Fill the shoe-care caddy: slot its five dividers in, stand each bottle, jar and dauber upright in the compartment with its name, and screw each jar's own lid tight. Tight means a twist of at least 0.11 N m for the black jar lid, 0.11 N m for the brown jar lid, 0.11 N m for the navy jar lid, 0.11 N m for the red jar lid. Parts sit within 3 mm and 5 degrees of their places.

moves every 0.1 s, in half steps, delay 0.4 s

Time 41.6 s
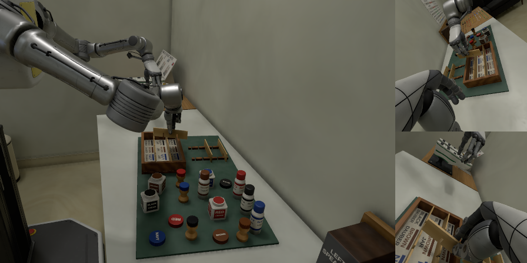C525 R477626513501600506494495600000t517543635i526559635m507558636r489547560e466554401 L448606593500600500436500577059t512487634i526411636m507411635r489456571e348567618

Rt501511496
Rt501511496
Rt502511496m499493496r499499502
Rm499494497
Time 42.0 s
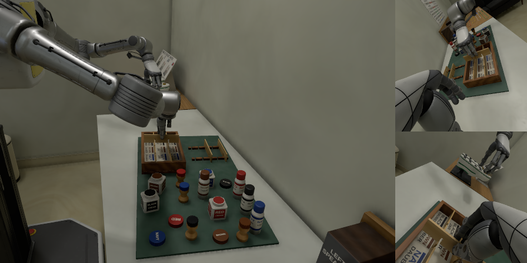C525 R472631512499600506482494598000t517543635i526559635m507558636r489547560e466554402 L448606593500600500436500577059t512487634i526411636m507411635r489456571e348567618

hold
Rr500499501
Rr500499501
Rr500499501
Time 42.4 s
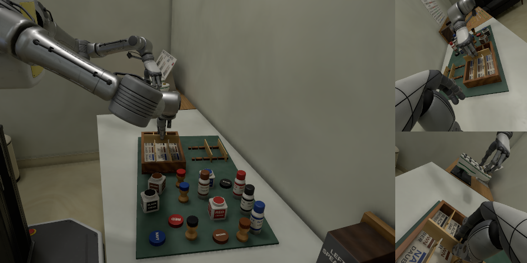C525 R472631512499600506482494598000t517542634i526559635m507557635r488546562e466554402 L448605593500600500436500577059t512487634i526411636m507411635r489456571e348567618

Rr500499501
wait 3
R498506499499490502500
R498512499497484503500
R498508499499486504500
R498502499499494502500
R499502497499500502500
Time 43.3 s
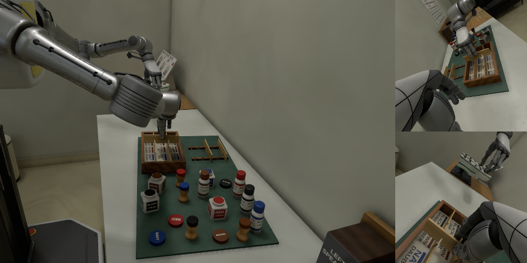C525 R472631512499600506482494598000t517542634i526559635m507557635r488544564e466554402 L448606593500600500436500577059t512487634i526411636m507411635r489456571e348567618

R499504497
R499504497499500502500
R501504498
R501504498
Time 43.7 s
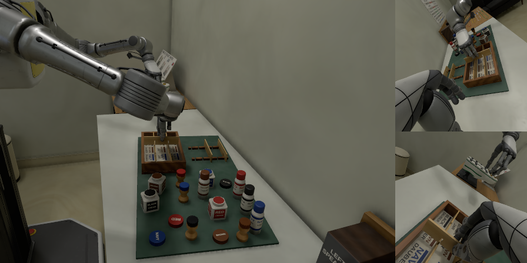C525 R472633512496600505474494596000t517542634i526559635m507557635r488544564e468551406 L448606593500600500436500577059t512487634i526411636m507411635r489456571e348567618

R501506498501500498500
R497512497501500496500
R495518496501500496500
R494524498501500496500
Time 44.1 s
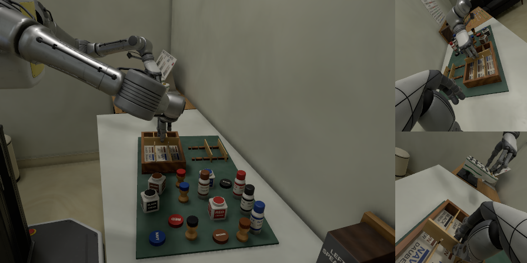C525 R472635512495600504474494596000t517542634i526559635m507557635r488544564e468552407 L448606593500600500436500577059t512487634i526411636m507411635r489456571e348567618

R496526499501500496500
R496526499e497512509
R496522499501500498500
R497516497
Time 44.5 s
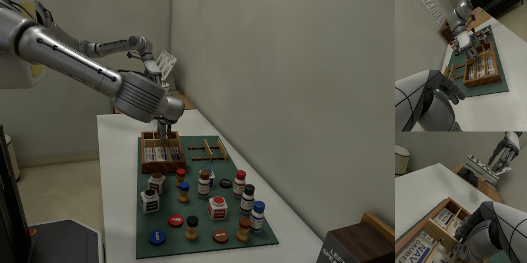C525 R472638512497600505474494596000t517542634i526559635m507557635r488544564e467555407 L448605593500600500436500577059t512487634i526411636m507411635r489456571e348567618

R497512497
R497506497
hold
hold
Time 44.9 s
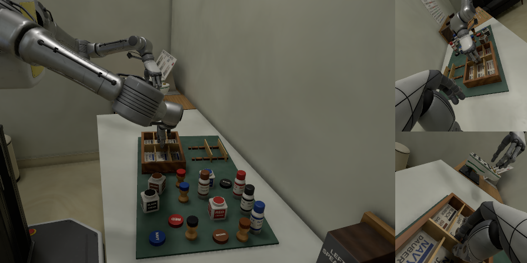C525 R472643512499600505474494596000t517542634i526559635m507557635r488544564e466557408 L448606593500600500436500577059t512487634i526411636m507411635r489456571e348567618

R499502497t502508497i499496499m500496498r500499501
Rt501503499i500499499m500498499r500499500
Rt500499500i500501500m500501500r500501500
Rr500501499
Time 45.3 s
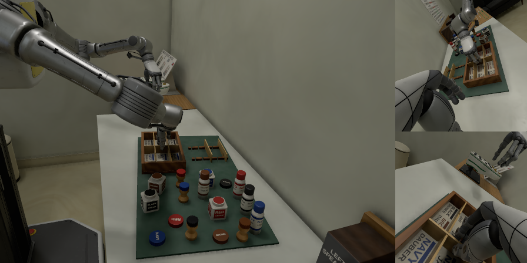C525 R472644512499600505474494596000t517542634i526559635m507557635r488544564e466557408 L448606593500600500436500577059t512487634i526411636m507411635r489456571e348567618

Rt500499500i500501500m500501500
Rt500499500i500501500m500501500
R496496499t500497500i500503500m500503500
R496490499t499494500i500506500m500507500r500499503
R499474497t499492500i500509500m500510500r501499505
R505458498500504500500t499492500i500508500m500509500r501499506
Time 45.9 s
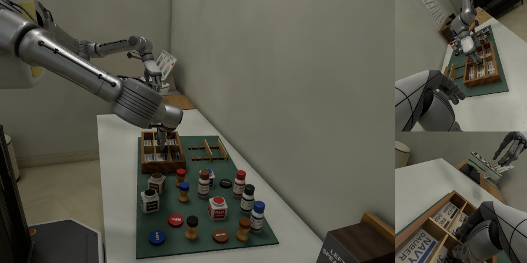C525 R472645512499600505474495596004t517540634i526561635m507559636r488544563e466558408 L448606593500600500436500577059t512487634i526411636m507411635r489456571e348568618

R535450504500522500500
R562456511498540499500r500500503
R576472512498556499500
R576488512498564499500
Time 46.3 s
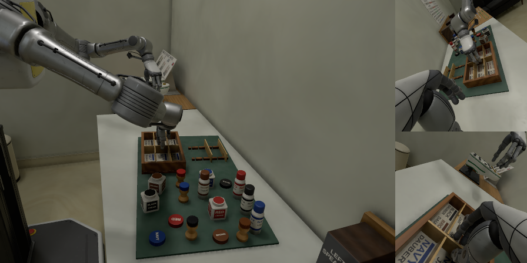C525 R472641512499600505474494596018t516533634i526568635m507568635r489543567e466557408 L448606593500600500436500577059t512487634i526411636m507411635r489456571e348567618

R569498510498566499500
R559500508498568499500
R552500508499568497500
R552500508499568497500
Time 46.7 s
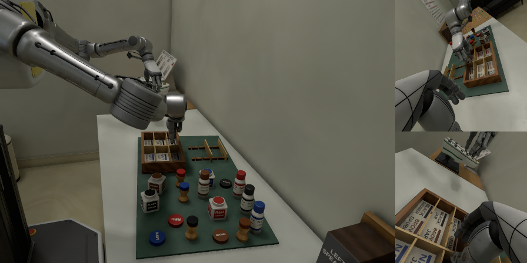C525 R484634515500600504504496600025t515530634i526571635m507571635r489543571e466557406 L448606593500600500436500577059t512487634i526411636m507411635r489456571e348567618

R552500510499568497500
R554500509498568499500
R558500510498568499500
R564500510498568499500e488516581
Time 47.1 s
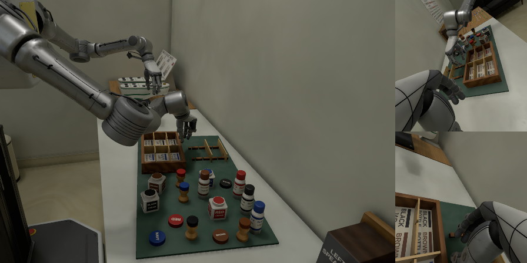C525 R498634517501600502555498584025t515530634i526571635m507571635r489543571e458573410 L448605593500600500436500577059t512487634i526411636m507411635r489456571e348567618

R574506512498564499500e495502592
R580510514498558499500e499490599
R560520511499540497500
R535524504499524497500
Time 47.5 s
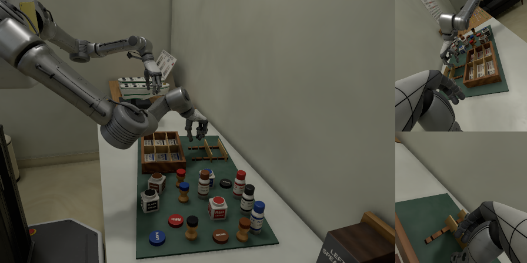C525 R509634519500600501584500554025t515530634i526571635m507571635r489543571e455579420 L448606593500600500436500577059t512487634i526411636m507411635r489456571e348567618

R513520498
hold
hold
hold
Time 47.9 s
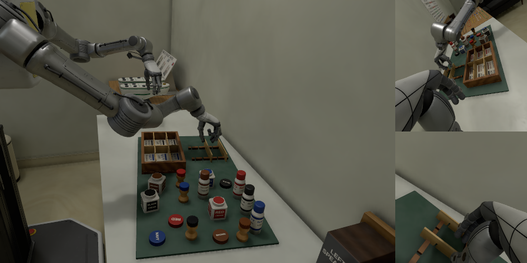C525 R524638522499600500598501520025t515530634i526571635m507571635r489543571e454578439 L448606593500600500436500577059t512487634i526411636m507411635r489456571e348568618

R496506499t500503500i500498500m500498500
R497516497500502500500t501506500i500495500m500495500
R497524497t501506500i500495500m500495500
R497528497t501505500i500495500m500494500
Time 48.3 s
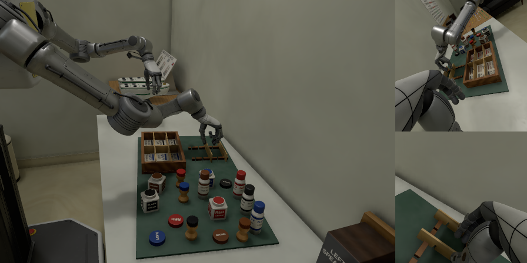C525 R524639522500600500598500519025t515530634i526571635m507571635r489543571e453578440 L448605593500600500436500577059t512487634i526411636m507411635r489456571e348567618

R497524497t501505500i500495500m500494500
R497518497t501504500i500495500m500494500
R499510497t501505500i500494500m500494500
Rt501505500i500494500m500494500
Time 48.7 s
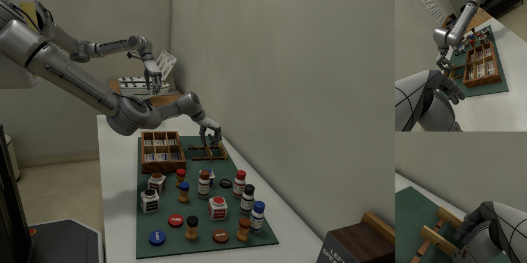C525 R524644522500600500598500518014t516536634i526566636m507566636r489543571e452580442 L448606593500600500436500577059t512487634i526411636m507411635r489456571e348567618

Rt501505500i500494500m500495500
Rt500503499i499499499m499498499
Rt501508497i499498498m499497497r500500498
Rt501513495i498496497m499495496r500500497
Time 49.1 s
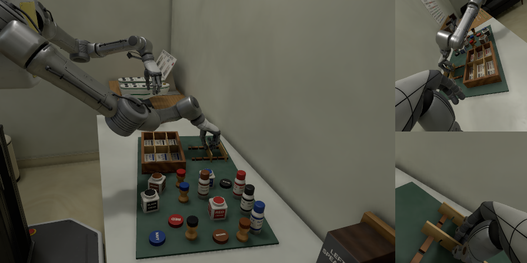C525 R524647522500600500598500518002t517541635i526559636m507559636r489543571e451581443 L448605593500600500436500577059t512487634i526411636m507411635r489456571e348567618

Rt501511496r500500497
R499496497t501511496i499494498m500493497r500500497
R497482497t501511496r500500497
R497462497500498500500t500511496r500500497
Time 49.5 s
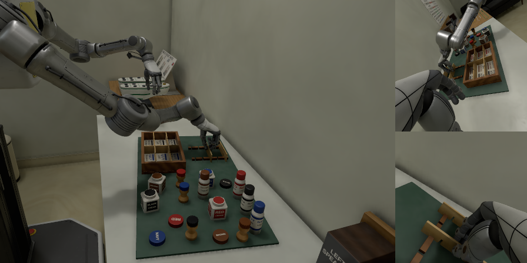C525 R524647522500600500598500518000t517542634i526559635m507558635r489543569e451581442 L448606593500600500436500577059t512487634i526411636m507411635r489456571e348568618

R490438499501492498500t500511496r500501497
R478422501501484498500t500511496r500501497e524480464
R455422501500468500500t500511496r500501497
R435430504500452500500t500511496i499495498
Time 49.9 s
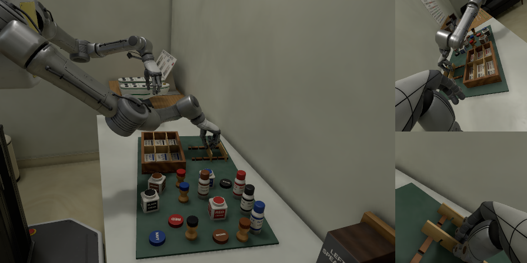C525 R524645521500600500598500518000t517542634i526558635m507558635r489543566e451581442 L448606593500600500436500577059t512487634i526411636m507411635r489456571e348568618

R426448505500440500500t500511496r500501498
R426466505502436501500t500511496
R430482505502436501500t500511496r500502499e516476448
R435490504503436499500t500511496e520470456
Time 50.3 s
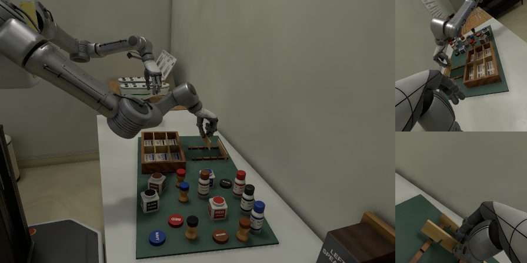C525 R518630522501600500594499534000t517542634i526558635m507557635r489545562e455578433 L448606593500600500436500577059t512487634i526411636m507411635r489456571e348567618

R439494506502434501500t500512497i498496499
R439496506504434501500t500512497
R437496505504436501500t500511496
R435498504504436501500t500511496i499494498
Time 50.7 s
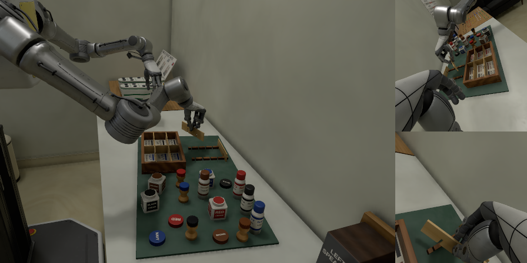C525 R501624524503600502566497575000t517542634i526558635m507557635r489547560e459573418 L448605593500600500436500577059t512487634i526411636m507411635r489456571e348567618

R426500505504436501500t500511496
R414502508504436501500t500511496
R410512508501444503500t500511496
R414522508501456503500t500511496i499495498
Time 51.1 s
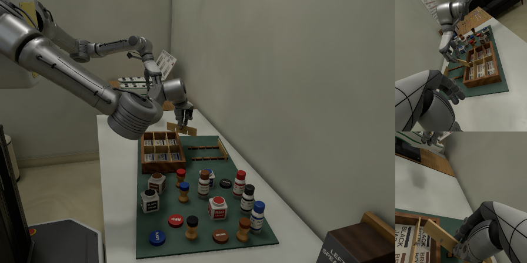C525 R489624526502600504526495597000t517542634i525559636m507557635r489547560e463566413 L448605593500600500436500577059t512487634i526411636m507411635r489456571e348567618

R443530505501474503500t500511496
R472534501501488503500t500511496
R492522499t500511496
Rt500511496
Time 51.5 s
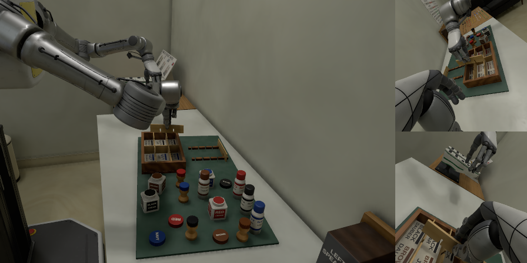C525 R473626527501600506490494599000t517542634i526558636m507557635r489547560e465561414 L448606593500600500436500577059t512487634i526411636m507411635r489456571e348567618

Rt500511496
Rt500511496
Rr499499502
hold
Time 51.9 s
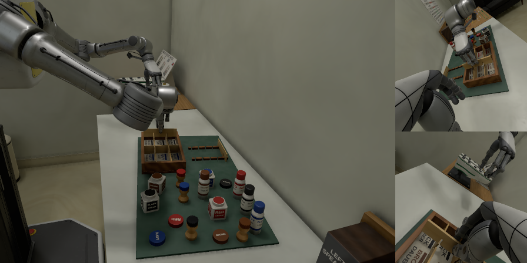C525 R468631528499600506482493598000t517542634i526558635m507557635r489547560e465563416 L448606593500600500436500577059t512487634i526411636m507411635r489456571e348567618

Rr499499502
hold
Rr500499501
hold
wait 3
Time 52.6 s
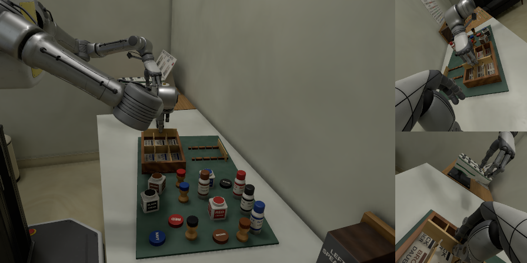C525 R468631528499600506482494598000t517542634i526558635m507557635r488545563e465563416 L448606593500600500436500577059t512487634i526411636m507411635r489456571e348567618

hold
R501506498499494504500
R503512499498488506500
R502508501499490504500
hold
R499500497499500502500
R499504497499500504500
R501504498
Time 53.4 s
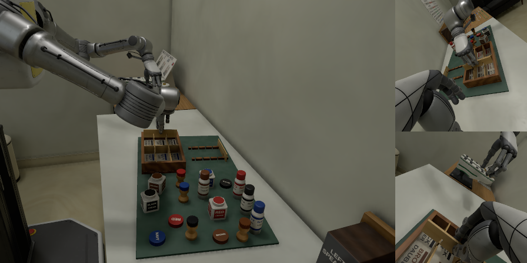C525 R468633528497600505478494597000t517542634i526558635m507557635r488545563e466561417 L448605593500600500436500577059t512487634i526411636m507411635r489456571e348567618

R503504499
R503504499
R499506497501500498500
R497512497501500496500
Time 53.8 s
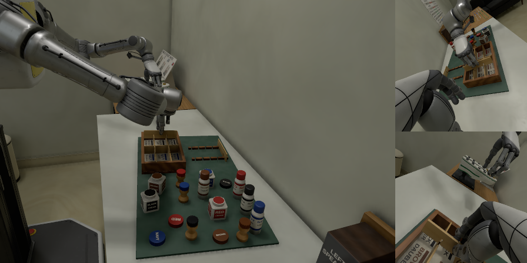C525 R468634528494600505476494597000t517542634i526558635m507557635r488545563e466560419 L448605592500600500436500577059t512487634i526411636m507411635r489456571e348567618

R495518496502500494500
R495522496e496510505
R495524496501500496500e495510507
R497524497
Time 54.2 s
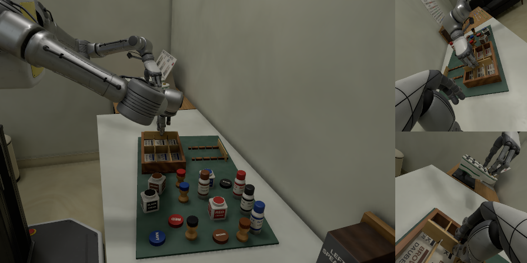C525 R469635529495600504476494597000t517542634i526558635m507557635r488545563e466561419 L448606593500600500436500577059t512487634i526411636m507411635r489456571e348567618

R496524499501500498500
R499520497
R499512497
hold
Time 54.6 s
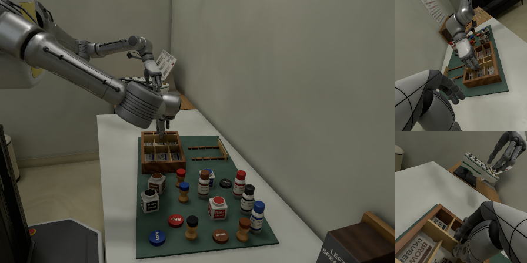C525 R469640528497600505476494597000t517542634i526558635m507557635r488545563e465563420 L448606593500600500436500577059t512487634i526411636m507411635r489456571e348568618

R497500497
hold
R499500497
Rt502508497i499496499m499496498r500499501
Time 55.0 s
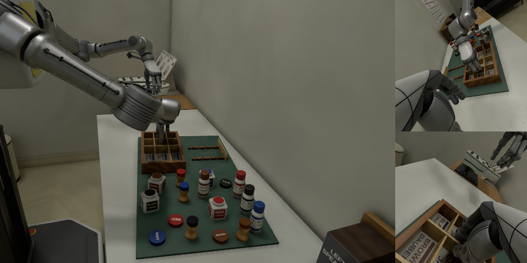C525 R469644528498600505476494597000t517542634i526558635m507557635r488545563e464565420 L448606593500600500436500577059t512487634i526411636m507411635r489456571e348567618

Rt501503499i500499499m500498499
R499502497t500499500i500501500m500501500r500501500
Rr500501499
Rt500499500i500501500m500501500
Ri500501500m500501500
Rt500497500i500503500m500503500
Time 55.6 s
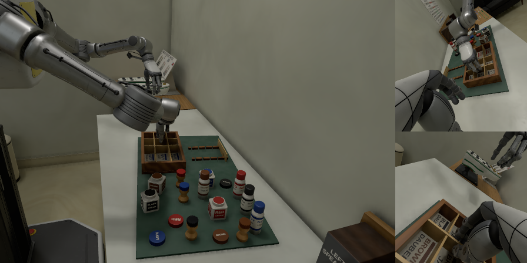C525 R469644528498600505476494597001t517541634i526559635m507557635r488544564e464566420 L448606593500600500436500577059t512487634i526411636m507411635r489456571e348567618

R499496497t499494500i500507500m500508500r500499502
R499490497t498490500i500510500m500511500r501499505
R499474497i500508500m500509500r501499506
R503460497500502500500t499496500i500505500r501500505
R531454490500512500500m499502500r500500503
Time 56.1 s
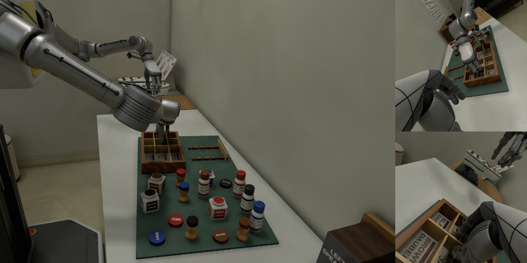C525 R469645528498600505476494597005t517539634i526561635m507560635r488545563e463566420 L448606593500600500436500577059t512487634i526411636m507411635r489456571e348567618

R564456482502526501500r500500502
R590468475504540499500
R599484474506550500500
R594496474504558499500
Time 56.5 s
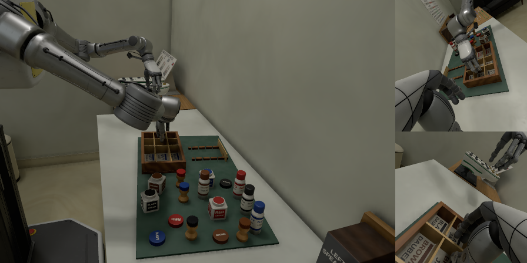C525 R469640528498600505477494597025t515530634i526571635m507571635r489544569e464564419 L448606593500600500436500577059t512487634i526411636m507411635r489456571e348567618

R587498476505562498500
R578498479506564496500
R571500479506566496500
R569502480506566496500
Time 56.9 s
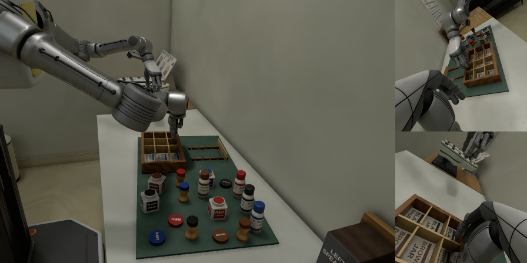C525 R488634524500600508507492599025t515530634i526571635m506572635r489544571e463565412 L448605593500600500436500577059t512487634i526411636m507411635r489456571e348567618

R568500482505566493500
R570500482503566492500
R574500482503566492500
R584502479503564492500e483522566
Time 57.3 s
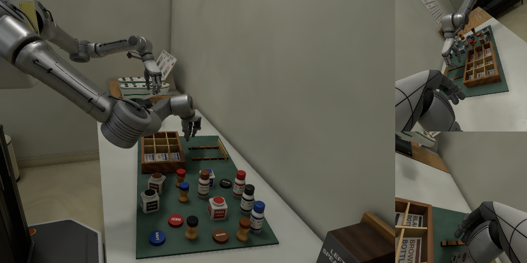C525 R505634520505599511550489586025t515530634i526571635m506572635r489544571e455578412 L448605593500600500436500577059t512487634i526411636m507411635r489456571e348567618

R591502477501560492500
R595506477500552494500
R588512478500542494500
R564520482499528496500
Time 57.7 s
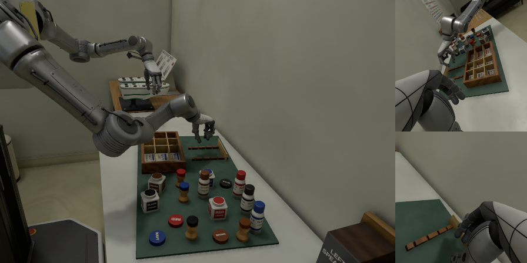C525 R521634516512599509583485554025t515530634i526571635m506572635r489544571e449586422 L448605593500600500436500577059t512487634i526411636m507411635r489456571e348568618

R538522490499516496500
R515514495
hold
hold
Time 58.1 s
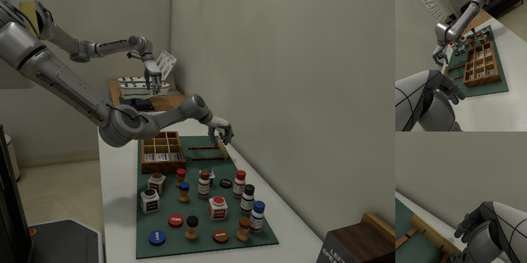C525 R538635512517598505595483526025t515530634i526571635m506572635r489544571e449584433 L448606593500600500436500577059t512487634i526411636m507411635r489456571e348568618

hold
R498508499t500501500i500499500m500498500
R498516499500502500500t501505500i500495500m500495500
R496524499
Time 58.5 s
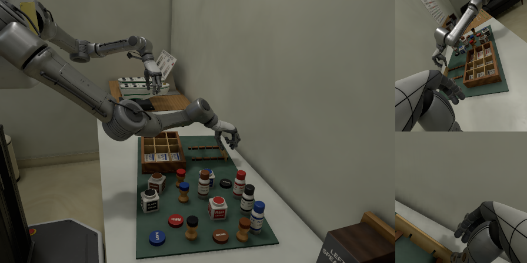C525 R543639511518598504596481519025t515530634i526571635m506572635r489544571e449583438 L448605593500600500436500577059t512487634i526411636m507411635r489456571e348568618

R497528497i500495500m500495500
R497526497t501503500i500495500m500495500
R499518497t501503500i500495500m500495500
R499508497t501503500i500495500m500495500
